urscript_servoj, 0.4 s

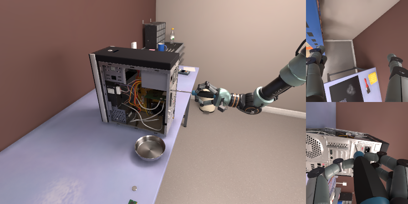R joints -60 67 63 -124 -75 -165, 287 -681 289, 100 3 4, -4 19 98, 10, tips 0 -12 127, 12 21 129, -12 11 126. L joints 28 101 100 -108 89 -1, 458 637 678, 48 49 -73, 88 -21 43, 126, tips 0 75 145, 12 -74 147, -12 -74 147. Torso joints 937. Camera 250 -22 631, 29 -80 -52, -94 -34 1
servoj([-1.0423, 1.1669, 1.1067, -2.1692, -1.3098, -2.8863]) # right
rq_move(234) # right
set_thumb([0.000, -0.012, 0.127]) # right
set_index([0.012, 0.021, 0.129]) # right
set_middle([-0.012, 0.011, 0.126]) # right
servoj([0.4834, 1.7693, 1.7539, -1.8930, 1.5472, -0.0176]) # left
rq_move(0) # left
set_thumb([0.000, 0.075, 0.145]) # left
set_index([0.012, -0.074, 0.147]) # left
set_middle([-0.012, -0.074, 0.147]) # left
set_torso([0.937])

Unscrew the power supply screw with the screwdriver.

servoj([-1.0279, 1.1425, 1.0935, -2.1803, -1.3205, -2.3731]) # right
rq_move(255) # right
set_thumb([0.000, -0.002, 0.122]) # right
set_index([0.012, 0.012, 0.126]) # right
set_middle([-0.012, 0.008, 0.125]) # right
servoj([0.4932, 1.7586, 1.7550, -1.9015, 1.5572, -0.0219]) # left
